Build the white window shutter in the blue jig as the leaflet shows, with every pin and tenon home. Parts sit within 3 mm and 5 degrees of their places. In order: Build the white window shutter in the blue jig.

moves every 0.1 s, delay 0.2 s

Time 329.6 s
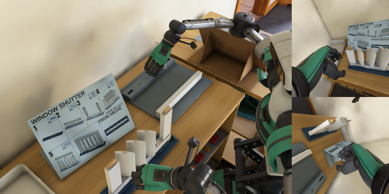C546 R504723507460591510467496406025t511527624i521567626m504567626r487570622l473573609e605693552 L497716373486592536598519490044t512483624i521424626m504423625r488423621l472421609e590710306

R506503556501506499500
R507503555500506499500
R507503555500506500500e511498503
R507504556500506500500e508497502
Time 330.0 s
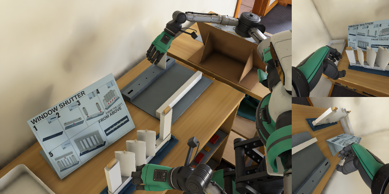C546 R506725528462591514460497408025t511527624i521567626m504567626r487570622l473573609e613694554 L497716373486592536598519490044t512483624i521424626m504423625r488423621l472421609e590710306

R506503555501506499500
R507504555501507499500
R507505555501507499500
R506505554500506499500
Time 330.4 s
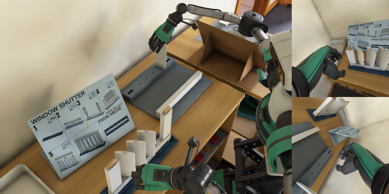C546 R508726554464592517452498413025t511527624i521567626m504567626r487570622l473573609e616694555 L497716373485592536598520490044t512483624i521424626m504423625r488423621l472421609e590710306

R505505551500505499500
R504505543500505500500
R504504533501504500500
R503502518
